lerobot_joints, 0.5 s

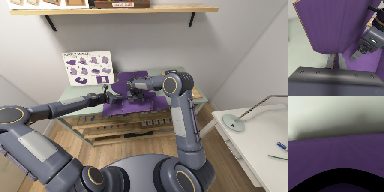R joints -22 54 2 75 -28 56 38, 556 -6 856, 10 0 -99, 1 -100 0, 99. L joints 37 47 42 100 19 13 -87, 594 114 898, 54 -66 -52, -77 -64 3, 12. Torso joints 457. Base. Camera 50 -9 1471, 67 -8 -73, -12 -99 0
{"right_j1.pos": -22.2, "right_j2.pos": 54.3, "right_j3.pos": 2.5, "right_j4.pos": 75.3, "right_j5.pos": -27.6, "right_j6.pos": 56.2, "right_j7.pos": 38.5, "right_grip.pos": 90, "left_j1.pos": 37.1, "left_j2.pos": 46.9, "left_j3.pos": 42.3, "left_j4.pos": 100.2, "left_j5.pos": 19.5, "left_j6.pos": 12.6, "left_j7.pos": -87.1, "left_grip.pos": 11, "t1.pos": 457.3, "forward.pos": 0.0, "left.pos": 0.0, "turn_left.pos": 0.0}

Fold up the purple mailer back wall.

{"right_j1.pos": -17.5, "right_j2.pos": 47.5, "right_j3.pos": 4.5, "right_j4.pos": 82.0, "right_j5.pos": -25.6, "right_j6.pos": 50.3, "right_j7.pos": 35.6, "right_grip.pos": 34, "left_j1.pos": 38.8, "left_j2.pos": 48.0, "left_j3.pos": 43.0, "left_j4.pos": 100.8, "left_j5.pos": 18.0, "left_j6.pos": 11.1, "left_j7.pos": -89.2, "left_grip.pos": 0, "t1.pos": 456.4, "forward.pos": -0.1, "left.pos": 0.0, "turn_left.pos": 0.0}
